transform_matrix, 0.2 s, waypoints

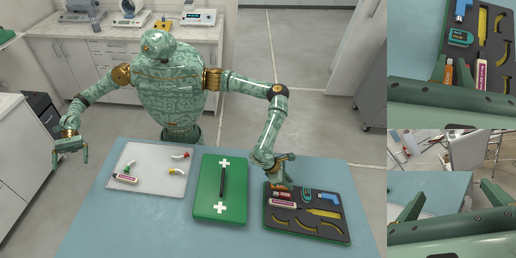R 617 -311 162, 88 41 -23, 42 -91 0, 110. L 526 600 64, 7 68 -73, 99 -10 0, 23. Base. Camera 1087 321 931, -68 -14 -72, -16 99 -4
right matrix: 0.207 0.423 0.882 0.617 0.095 -0.906 0.412 -0.311 0.974 -0.001 -0.227 0.162; gripper: 0.110
left matrix: 0.075 0.995 0.070 0.526 0.725 -0.102 0.682 0.600 0.685 -0.001 -0.728 0.064; gripper: 0.023
base: 0.000 0.000 0.000

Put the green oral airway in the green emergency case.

right matrix: 0.207 0.423 0.882 0.617 0.095 -0.906 0.412 -0.312 0.974 -0.002 -0.227 0.162
left matrix: 0.157 0.977 0.146 0.523 0.711 -0.214 0.669 0.555 0.685 -0.001 -0.729 0.092
